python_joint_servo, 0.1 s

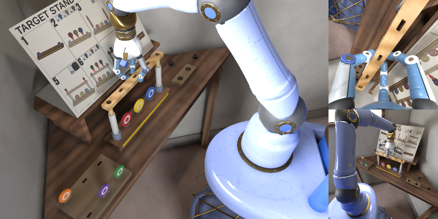R joints -2 28 -34 94 18 66 -13, 487 -181 1002, -4 3 -100, 91 -41 -5, 26, tips 0 -30 147, 15 9 144, -12 9 144. Torso joints 525. Base. Camera 286 490 1620, 9 -65 -75, -99 -13 -1
arm.servo_j([-0.033, 0.492, -0.597, 1.638, 0.308, 1.155, -0.228])
arm.gripper.move(0.026)
arm.move_thumb(0.000, -0.030, 0.147)
arm.move_index(0.015, 0.009, 0.144)
arm.move_middle(-0.012, 0.009, 0.144)
torso.move(0.525)
base.move(0.000, 0.000, 0.000)

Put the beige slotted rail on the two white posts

arm.servo_j([-0.030, 0.498, -0.594, 1.646, 0.312, 1.142, -0.232])
arm.gripper.move(0.010)
arm.move_thumb(0.000, -0.018, 0.143)
arm.move_index(0.009, 0.005, 0.141)
arm.move_middle(-0.006, 0.003, 0.140)
